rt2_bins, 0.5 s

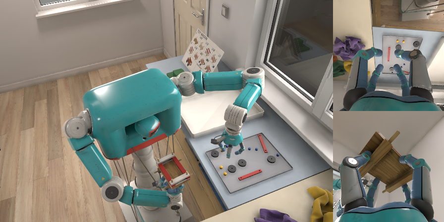R 384 0 303, -1 0 100, 100 0 1, 93, tips 0 -53 123, 39 0 123, 0 53 123, -41 0 124. L 409 270 301, 1 0 -100, -76 -65 -1, 40, tips 0 27 123, 26 0 122, 0 -27 123, -26 0 123. Base. Camera 919 -254 1203, -66 31 -68, 48 88 -6

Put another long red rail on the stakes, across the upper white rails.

0 128 128 128 128 128 128 96 128 128 128 128 128 128 128 128 128 128 128 128 135 198 41 129 130 123 173 128 128 128 128 128 128 128 128 128 128 128 128 128 128 128
